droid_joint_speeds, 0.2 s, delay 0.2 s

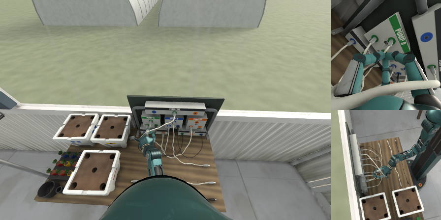R joints -7 -8 109 29 -51 44, 546 61 1003, 94 -14 -31, 3 -88 48, 2, tips 0 -12 150, 6 4 148, -9 5 149. Torso joints 801. Base. Camera 108 -8 1694, 67 -7 -74, -10 -100 0

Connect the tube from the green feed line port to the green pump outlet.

[-0.08, -0.14, 0.47, -0.14, -0.56, 0.47, 0.79, 0.000, -0.017, 0.002, 0.018, 0.010, 0.003, 0.000, 0.000, 0.000, 0.000, 0.000, 0.000, 0.00]
